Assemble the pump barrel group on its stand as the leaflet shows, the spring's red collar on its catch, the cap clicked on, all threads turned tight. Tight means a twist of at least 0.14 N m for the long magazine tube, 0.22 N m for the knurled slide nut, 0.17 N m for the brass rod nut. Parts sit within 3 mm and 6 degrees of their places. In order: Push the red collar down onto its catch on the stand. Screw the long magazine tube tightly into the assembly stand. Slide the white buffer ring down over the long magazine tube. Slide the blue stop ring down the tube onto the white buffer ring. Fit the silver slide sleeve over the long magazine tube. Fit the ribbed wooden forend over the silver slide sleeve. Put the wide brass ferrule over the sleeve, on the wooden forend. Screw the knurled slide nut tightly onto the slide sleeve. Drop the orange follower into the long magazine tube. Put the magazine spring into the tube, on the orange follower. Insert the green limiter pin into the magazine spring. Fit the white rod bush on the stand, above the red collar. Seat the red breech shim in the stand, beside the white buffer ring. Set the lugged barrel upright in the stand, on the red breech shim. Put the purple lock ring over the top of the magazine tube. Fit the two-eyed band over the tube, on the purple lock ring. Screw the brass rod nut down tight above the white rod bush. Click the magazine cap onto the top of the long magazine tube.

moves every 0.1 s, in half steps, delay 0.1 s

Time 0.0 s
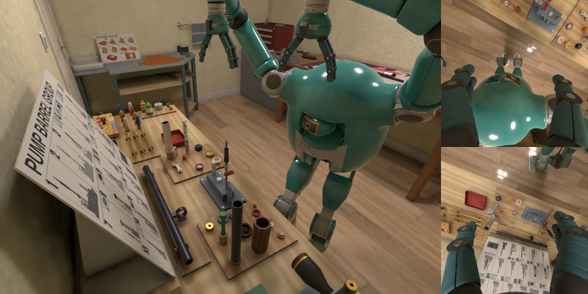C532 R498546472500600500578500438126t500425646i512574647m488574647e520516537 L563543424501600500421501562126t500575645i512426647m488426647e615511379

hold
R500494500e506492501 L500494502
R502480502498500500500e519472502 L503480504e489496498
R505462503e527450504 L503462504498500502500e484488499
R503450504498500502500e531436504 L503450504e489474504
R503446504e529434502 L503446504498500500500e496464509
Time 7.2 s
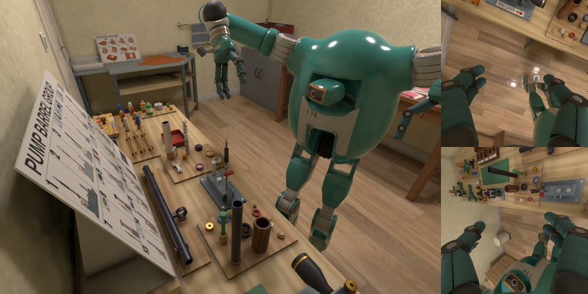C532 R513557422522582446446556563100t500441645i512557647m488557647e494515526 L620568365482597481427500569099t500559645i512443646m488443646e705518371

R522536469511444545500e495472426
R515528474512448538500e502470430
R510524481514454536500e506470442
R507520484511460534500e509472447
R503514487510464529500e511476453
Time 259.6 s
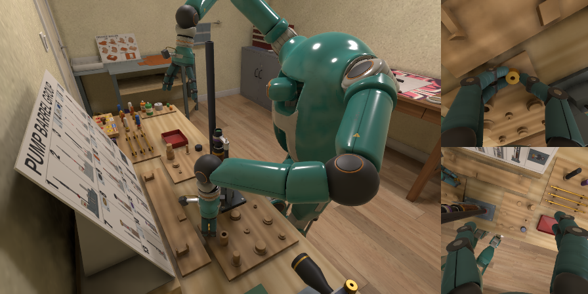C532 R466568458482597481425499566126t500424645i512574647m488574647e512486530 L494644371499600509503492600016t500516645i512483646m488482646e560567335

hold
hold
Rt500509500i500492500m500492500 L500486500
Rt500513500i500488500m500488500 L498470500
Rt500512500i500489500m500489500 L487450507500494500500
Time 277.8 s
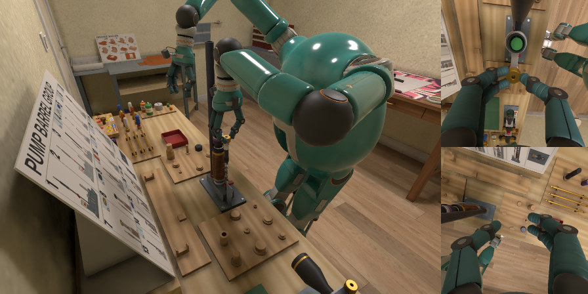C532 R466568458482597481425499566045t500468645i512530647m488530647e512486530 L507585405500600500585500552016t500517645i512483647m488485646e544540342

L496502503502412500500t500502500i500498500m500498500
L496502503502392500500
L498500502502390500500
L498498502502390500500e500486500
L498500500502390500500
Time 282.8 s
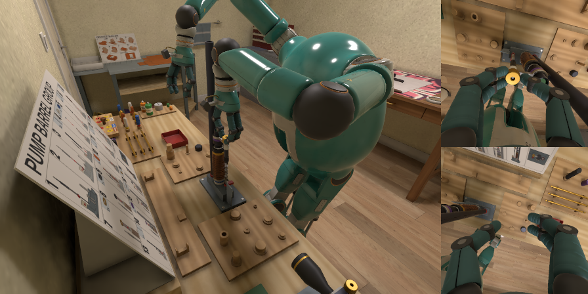C532 R466568458482597481425499566045t500468645i512530647m488530647e512486530 L506586406500600500424500565019t500518644i512482646m488482646e544536343

L498498498502390500500m500504499
L498500498502390500500m500504498
L498500498502390498500t500499500m500505498
L500500498502390498500
L500500498502390500500
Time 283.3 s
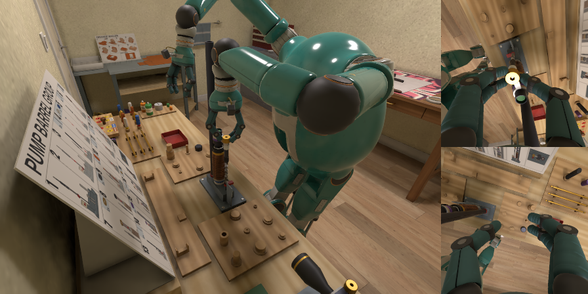C532 R466568458482597481425499566045t500468645i512530647m488530647e512486530 L506586405500600500405500468019t500517644i512482646m488481646e545534342

L500500498500390500500m500506498e504484499
L500500498500398500500i500502499m500501500
L500500498500434500500t500494498i500506498m500503499
L498500498502482500500t500489496i500510497m500507498
L498500500500540500500t500492498i500508498m500505499
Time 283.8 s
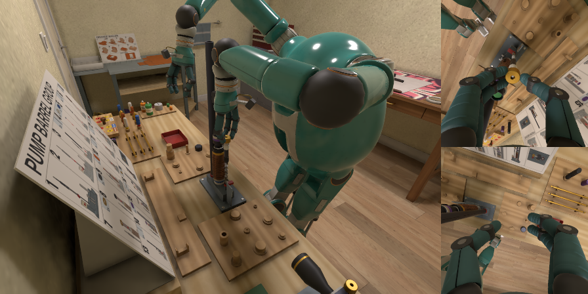C532 R466568458482597481425499566045t500468645i512530647m488530647e512486530 L506586405500600500457500410017t500516644i512481646m488482645e546531342

L498500500498586500500t500492497i500509497m500506498
L498500502498606500500t500494498m500505499
L498500502498610500500
L500500502498610500500
L500500502500610500500t500493497m500506498
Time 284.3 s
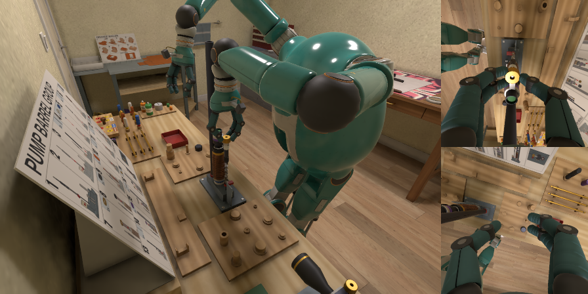C532 R466568458482597481425499566045t500468645i512530647m488530647e512486530 L506586405500600500404500471016t500516644i512481646m488483646e545534343

L500500500500612500500t500491497i500510497m500507498e500504500
L500500500498610502500t500490495i500512496m500508497
L500500500498610502500t500489495
L502500500498610500500
L500500500498610500500
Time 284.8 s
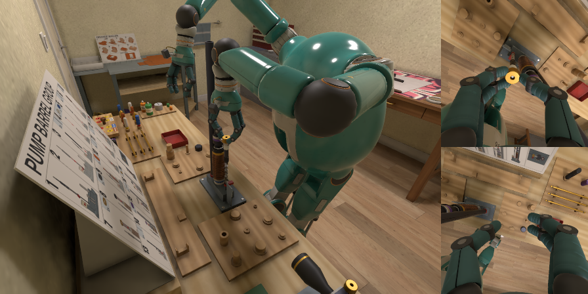C532 R466568458482597481425499566045t500468645i512530647m488530647e512486530 L506586406500600500427500568016t500516644i512482646m488484645e544536343

L500500498498610502500
L502500498500612502500
L500500498498610502500
L500500498498610500500e502502498
L500500498498610500500
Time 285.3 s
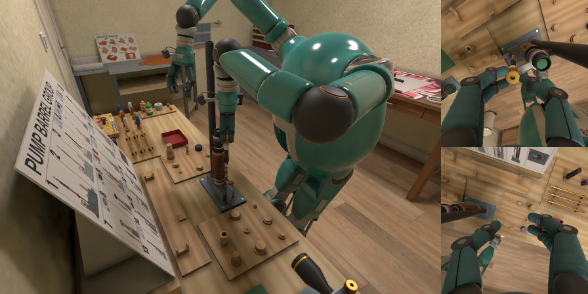C532 R466568458482597481425499566045t500468645i512530647m488530647e512486530 L507586406500600500521500598016t500516644i512483646m488484645e544539343

L499500496498610500500
L499500496500602502500
L498500498500566502500
L498500498500524500500
hold
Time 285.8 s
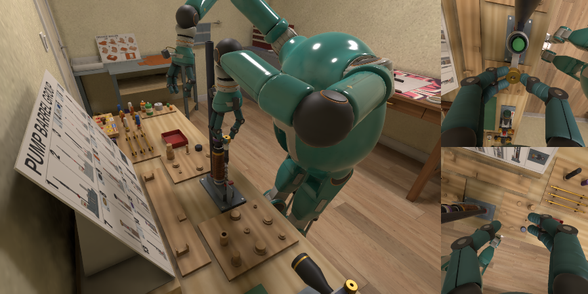C532 R466568458482597481425499566045t500468645i512530647m488530647e512486530 L507586406500600500585500553016t500516644i512483646m488484645e544540342

hold
Lt500491497i500507498m500504499
L498500500500494500500t500497499i500502499m500502500
L498500500500456500500t500501500i500499500m500499500
L498500500500412500500
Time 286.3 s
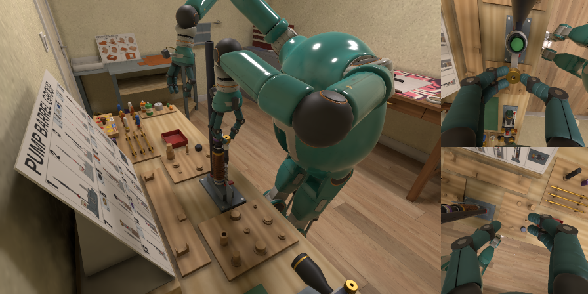C532 R466568458482597481425499566045t500468645i512530647m488530647e512486530 L507586406500600500578500563018t500518645i512483646m488484646e544540343

L496500503502392500500
L496500503502390500500e500486500
L498500500502390500500
L498500500502390500500
L498500500500390500500t500498499
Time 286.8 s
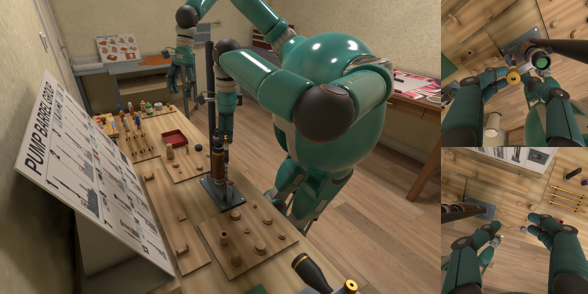C532 R466568458482597481425499566045t500468645i512530647m488530647e512486530 L506586406500600500487500599020t500519645i512482646m488482646e544538342

L496500501502390498500m500502499
L496500501502388498500
L498500498502388500500t500498500m500503499
L498500498500390500500m500504499
L498500498502392500500e504484499
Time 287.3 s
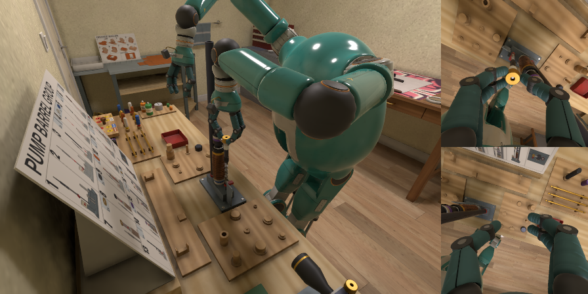C532 R466568458482597481425499566045t500468645i512530647m488530647e512486530 L506586406500600500412500548019t500518644i512482646m488481645e544536343

L498500498502390500500m500505499
L500498498502390500500
L500500498502390498500i500501500
L500500498502390498500m500506498
L500500498500390500500
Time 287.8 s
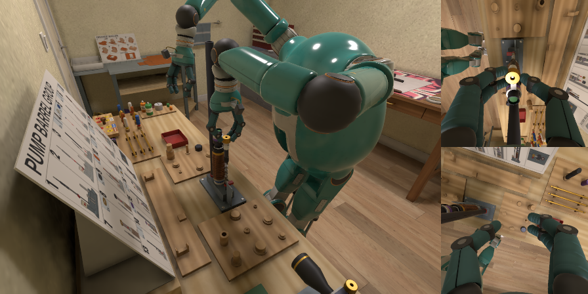C532 R466568458482597481425499566045t500468645i512530647m488530647e512486530 L506586405500600500419500441018t500517645i512481647m488482646e545533342

L500500498500398500500i500502499m500501500
L500500498502432500500t500494498i500506498m500503500
L500500498502480500500t500490497i500509497m500505499
L498500500500540500500t500491497
L498500500498588500500m500506498e496502503
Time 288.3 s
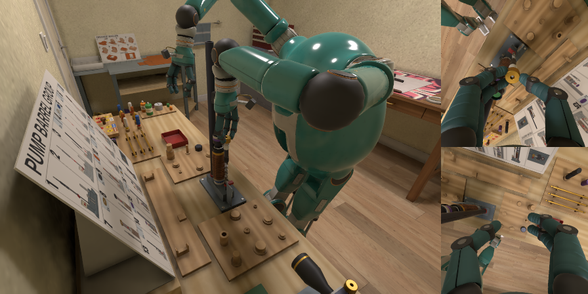C532 R466568458482597481425499566045t500468645i512530647m488530647e512486530 L506586405500600500446500416016t500515644i512481646m488483646e546532342

L498500502498606500500i500510497
L498500502498610500500
L500500500498612500500
L500500500498612502500
L500500500498610502500t500491497m500507498
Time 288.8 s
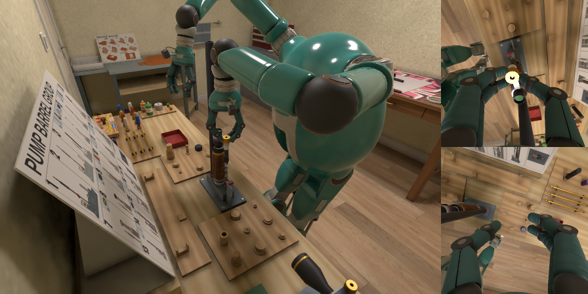C532 R466568458482597481425499566045t500468645i512530647m488530647e512486530 L506586406500600500400500502016t500515644i512481646m488483646e544535343

L500500500498610500500t500490496i500512497m500508498
L500500500498610500500t500488495i500512496m500509497e498504500
L500500500498610502500i500512496
L500500498498612502500
L500500498498612500500
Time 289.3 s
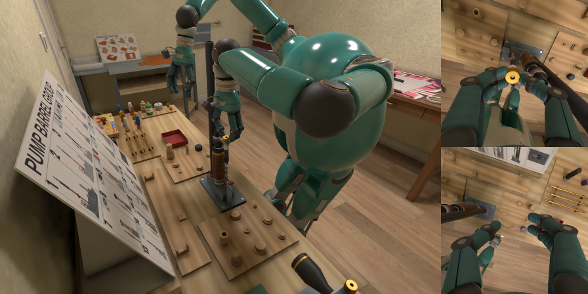C532 R466568458482597481425499566045t500468645i512530647m488530647e512486530 L506586406500600500451500587015t500515645i512482646m488484646e544537343

L500500498498610500500
L499500496500610502500
L499500496500610502500
L499500496498608502500e502502500
L500500498498610500500
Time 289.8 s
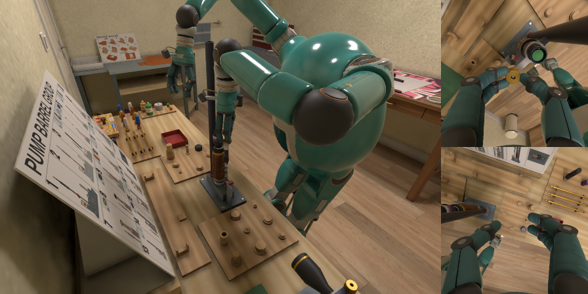C532 R466568458482597481425499566045t500468645i512530647m488530647e512486530 L507586406500600500550500587015t500516645i512483646m488485645e544539342

L497500496498604500500
L498500498500566502500
L498500498500522502500
hold
hold
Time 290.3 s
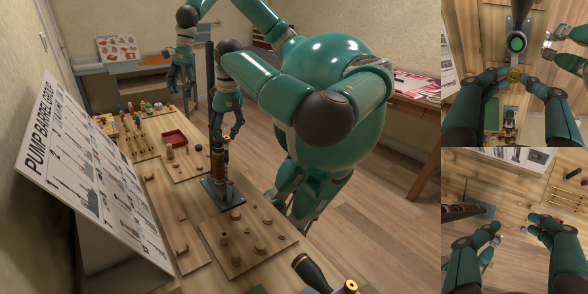C532 R466568458482597481425499566045t500468645i512530647m488530647e512486530 L507586405500600500585500552015t500516645i512483646m488485645e544540342

L498500500500500500500t500493497i500505498m500503499
L498500500500494500500t500501500i500501500m500501500
L496500501500456500500t500501500i500498500m500498500
L496500503500412500500t500501500
L498500502502392500500
L498500502502390500500e500488500
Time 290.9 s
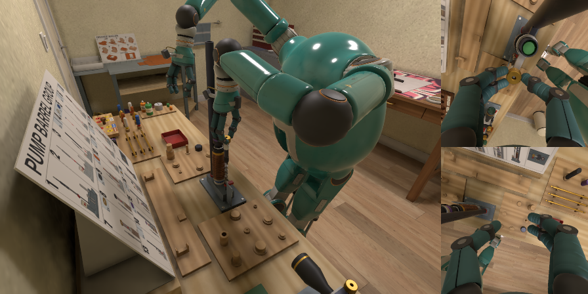C532 R466568458482597481425499566045t500468645i512530647m488530647e512486530 L507586406500600500547500588020t500519645i512481646m488483646e544540343

L498500500502390500500
L498500500502390498500
L496500501502390498500t500498499m500501500
L496500501502390500500
L498500500500390500500
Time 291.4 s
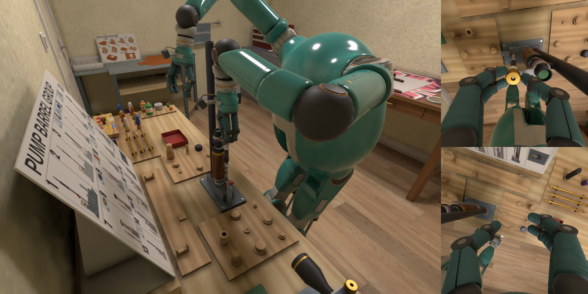C532 R466568458482597481425499566045t500468645i512530647m488530647e512486530 L506586406500600500448500585020t500518645i512481646m488481646e544537343

L498500498500390500500m500503499e502486500
L498500498502390500500
L498500498502388500500
L498500498502390500500t500500501m500504499
L498500498502390500500i500501500
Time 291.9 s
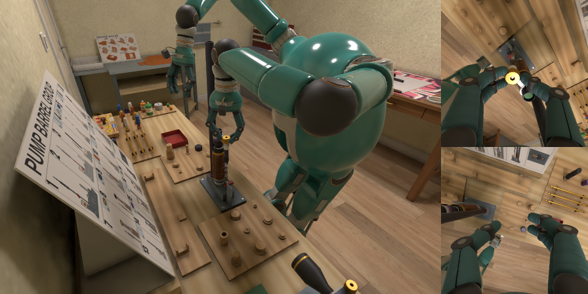C532 R466568458482597481425499566045t500468645i512530647m488530647e512486530 L506586405500600500400500499020t500518644i512481646m488481646e545535342

L500500498502390498500m500504498
L499500496502390498500e506486499
L499500496502390500500m500504499
L500500498500396500500t500496500m500499501
L500502498500434500500t500495498i500505498m500502500
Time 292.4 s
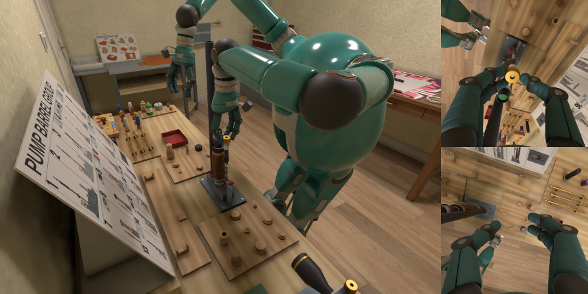C532 R466568458482597481425499566045t500468645i512530647m488530647e512486530 L506586405500600500441500420019t500518645i512480647m488483645e546532342

L500500498500474500500t500485494i500513496m500509497
Lt500479489i500519493m500517494
L500500500500506500500t500484492i500516494m500513495
L500500500500542500500t500484492i500517494
L500498500500580500500t500483493m500512496
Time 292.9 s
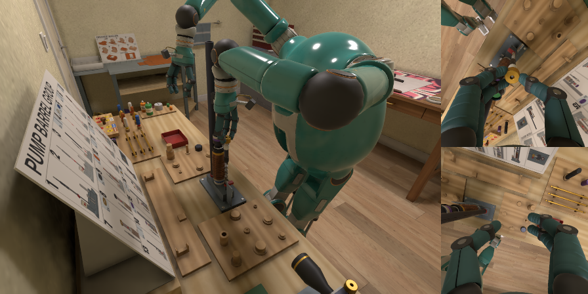C532 R466568458482597481425499566045t500468645i512530647m488530647e512486530 L506586405500600500453500411014t500514644i512481646m488484645e546532342

L500498502498598500500t500483492
L500500502498600500500t500480491i500519493m500514495
L500500500498600500500t500478489i500521492m500517493
L500500500498600502500t500476488i500522491e500502500
L502500500498600502500
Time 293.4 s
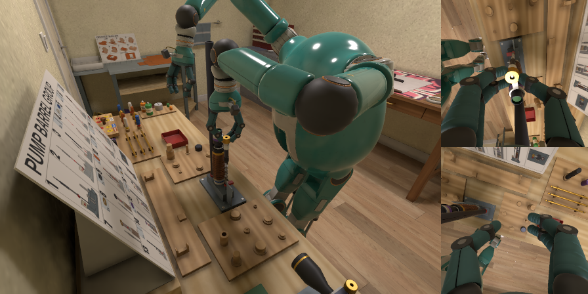C532 R466568458482597481425499566045t500468645i512530647m488530647e512486530 L506586406500600500400500491014t500514644i512481646m488485645e545535343

L502498500498600500500m500517493
L502500498498598500500
L502500498498600502500
L501500496498600502500
L499500496498600500500
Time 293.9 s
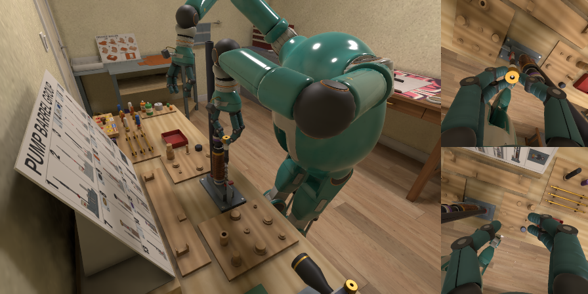C532 R466568458482597481425499566045t500468645i512530647m488530647e512486530 L506586406500600500434500575014t500514645i512482646m488485645e544537343

L499500496498598500500
L499500496498600502500
L499500496498600502500e502500498
L497500496498596500500
L497498496500586500500
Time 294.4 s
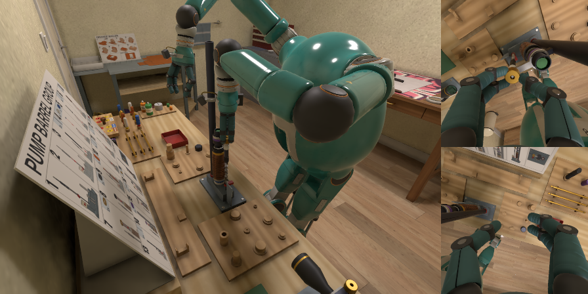C532 R466568458482597481425499566045t500468645i512530647m488530647e512486530 L507586406500600500520500598014t500514645i512482646m488485645e544538343

L497498496500572502500
L495500497500566502500
L495500497498564502500
L495498497498564502500
L496498499500562500500
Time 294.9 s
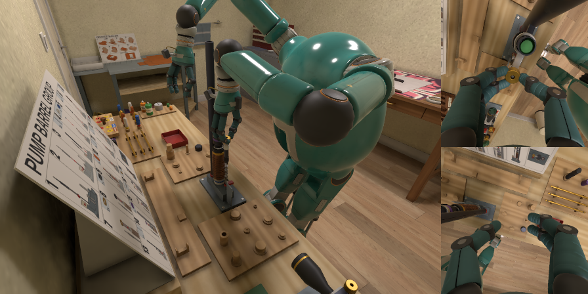C532 R466568458482597481425499566045t500468645i512530647m488530647e512486530 L508586406500600500571500571014t500515645i512482646m488486645e544540342

L496500499500538500500
hold
L496498501500502502500
hold
Lt500482491i500516494m500513495
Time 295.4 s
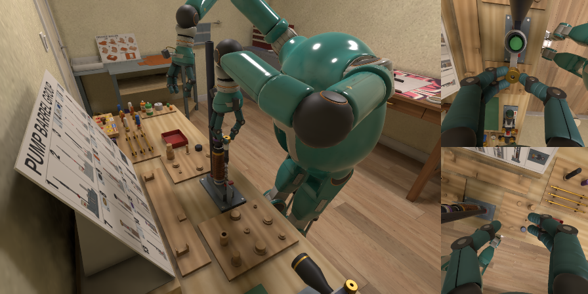C532 R466568458482597481425499566045t500468645i512530647m488530647e512486530 L508586405500600500585500552014t500515645i512482646m488486645e544541342

L496500501500500500500t500494497i500506498m500504498
L496500501500494500500t500501500i500499500m500499500
L496500501500458500500t500501500i500498500m500498500
L496500503500416500500t500501500i500498500m500498500
L496500503502398500500
L496500503502396500500t500499499i500501500e500486500
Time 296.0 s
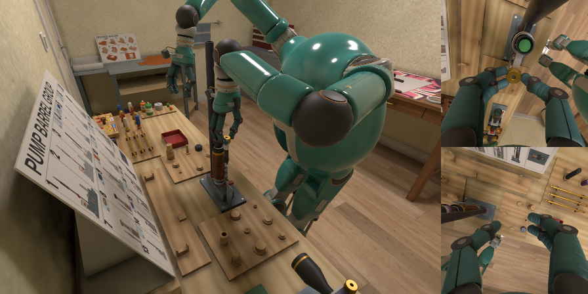C532 R466568458482597481425499566045t500468645i512530647m488530647e512486530 L507586406500600500565500576019t500519645i512481646m488483645e544540343

L496500501500394500500t500498499
L498500500500394500500
L498498500502396500500t500498499
L498500500502404500500t500501500i500504500m500498501
L498500500500438500500
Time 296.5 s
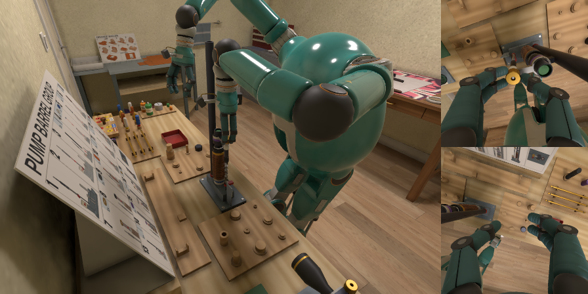C532 R466568458482597481425499566045t500468645i512530647m488530647e512486530 L506586406500600500465500594020t500518645i512481646m488482646e544537343

L498500500500476500500i500499500
L500500500500494500500t500492497i500506497m500506498
L500500500500504500500t500484494i500512495m500512496
L502500500500532500500t500478490i500517493m500518493
L502500502500560500500t500484493i500513495m500513495
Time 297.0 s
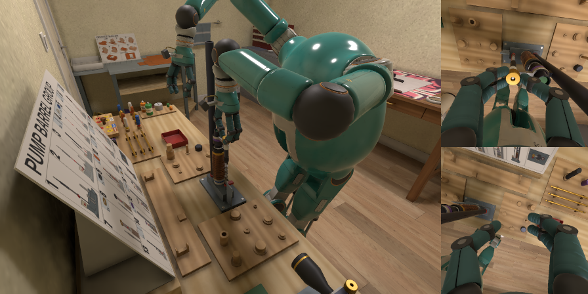C532 R466568458482597481425499566045t500468645i512530647m488530647e512486530 L506586406500600500451500587016t500516644i512484645m488482646e544537343

L502500500500572500500t500484493m500513495
L504498499498574500500t500482492i500514495m500514495
L504498499498574500500m500515495
L504500499500574500500t500479490i500516494m500516494e502498500
L504500497500570500500t500476488i500518492m500518492
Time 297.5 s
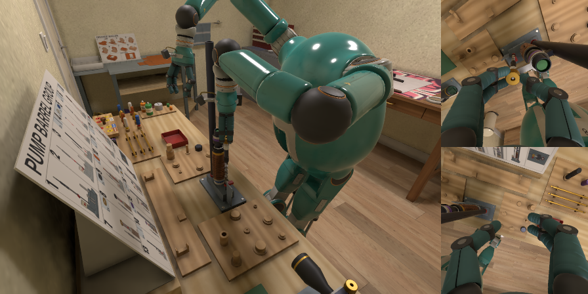C532 R465568458482597481425499566045t500468645i512530647m488530647e512486530 L506586406500600500517500599015t500516644i512485646m488483646e544539343

L504500497498566500500
L502500498498564500500
L501498496500566500500m500518493
L501498496500566500500
L501498496498560500500
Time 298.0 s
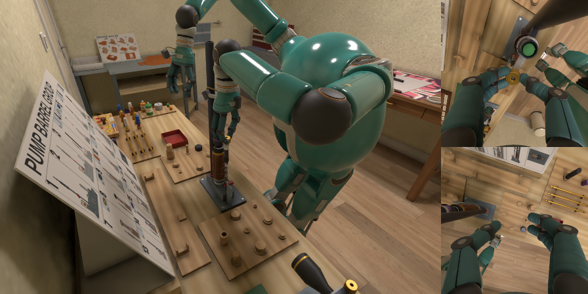C532 R466568458482597481425499566045t500468645i512530647m488530647e512486530 L507586406500600500571499570014t500516644i512485646m488484645e544540343

L501498496498536502500
L499500496500514502500
hold
hold
L499498496498502500500t500482491i500514494m500513495
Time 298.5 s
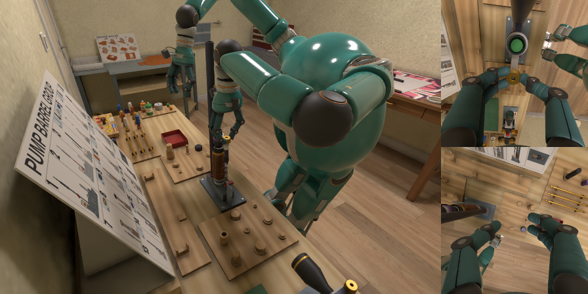C532 R466568458482597481425499566045t500468645i512530647m488530647e512486530 L507586406500600501585500553014t500516644i512485646m488484646e544541342

L499498496500496500500t500494498i500505499m500504499
L500500498500458500500t500501500i500499500m500499500
L498500498500416498500t500501500i500499500m500499500
L498500500500396498500
L498500502502392500500
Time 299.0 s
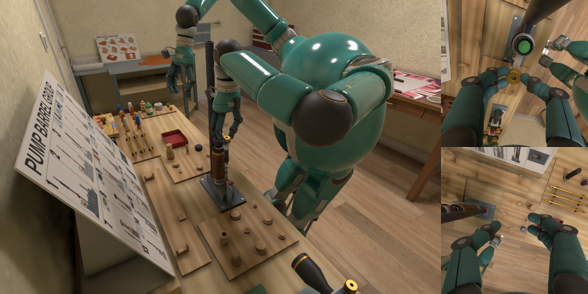C532 R466568458482597481425499566045t500468645i512530647m488530647e512486530 L507586406500600500558500582019t500519645i512483646m488483646e544540343

L498500502502394500500e502486500
L498500500502400500500t500498500i500502500m500502500
L498498500500438500500t500488496i500510497m500510497
L500500500500474500500t500478490i500517493m500518493
L500500500t500476488i500519492m500521491
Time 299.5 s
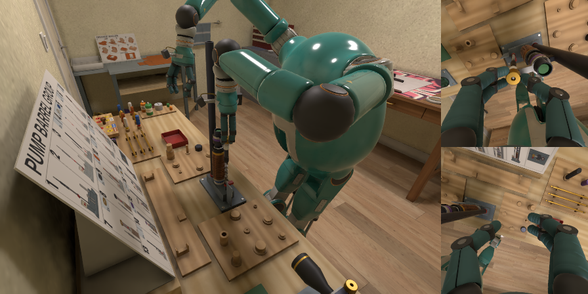C532 R466568458482597481425499566045t500468645i512530647m488530647e512486530 L506586406500600500485500599017t500517645i512484646m488482646e544538343

L500498500500504500500t500476488i500519492m500521491
L500498500500526500500
L502498500500548500500t500479490i500517494m500519493
L502498500500560500500t500483492i500514495m500515494
L502498500498562500500t500480491i500516494m500517494
